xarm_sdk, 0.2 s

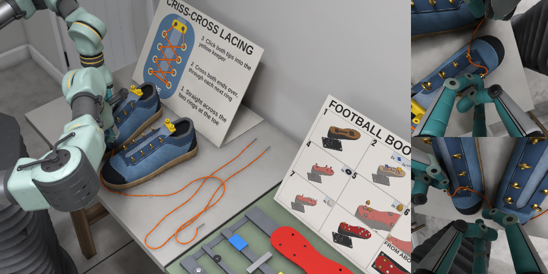R 439 11 101, 5 32 -95, -2 -95 -32, 18, tips 0 24 115, 11 7 147, -12 7 147. L 447 115 92, -3 -17 -99, -85 -52 11, 10, tips 0 -28 103, 6 -3 144, -5 -3 144. Base. Camera 460 -954 1000, 18 69 -70, 97 -26 0
right.set_servo_cartesian([439.1, 10.6, 100.8, -161.3, -2.5, -2.1])
right.set_gripper_position(107)
right.move_thumb(0.0, 24.0, 114.8)
right.move_index(11.5, 6.9, 146.7)
right.move_middle(-11.8, 6.7, 146.8)
left.set_servo_cartesian([447.2, 115.2, 91.6, 173.5, -7.4, -57.7])
left.set_gripper_position(61)
left.move_thumb(0.0, -28.0, 102.6)
left.move_index(5.5, -2.6, 144.3)
left.move_middle(-4.5, -2.7, 144.3)
base.move(0.0, 0.0, 0.0)

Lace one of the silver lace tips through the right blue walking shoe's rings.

right.set_servo_cartesian([431.0, 19.9, 101.8, -157.8, -2.9, -12.7])
right.set_gripper_position(109)
right.move_thumb(0.0, 23.9, 114.9)
right.move_index(11.9, 7.2, 146.8)
right.move_middle(-11.3, 6.7, 146.9)
left.set_servo_cartesian([447.0, 115.2, 91.5, 173.5, -7.4, -57.7])
left.set_gripper_position(94)
left.move_thumb(0.0, -28.1, 102.5)
left.move_index(-8.2, -2.1, 137.1)
left.move_middle(11.0, -0.3, 135.2)
base.move(0.0, -0.2, 0.0)
